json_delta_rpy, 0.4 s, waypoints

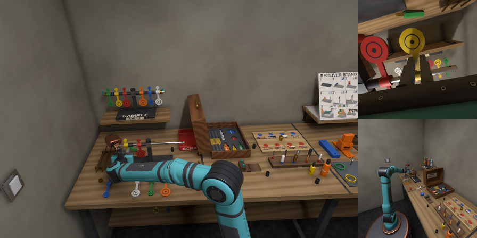R 824 219 131, 86 -48 -19, 49 87 1, 12. Base. Camera -215 454 939, 74 -42 -52, -51 -86 -4

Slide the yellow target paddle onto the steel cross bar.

{"arm": {"position": {"x": -12.7, "y": -21.8, "z": 0.4}, "rotation": {"roll": 0.0, "pitch": 0.1, "yaw": -0.2}, "grip": 0.00}, "base": {"forward": 0.1, "left": 0.2, "turn_left": 0.0}}
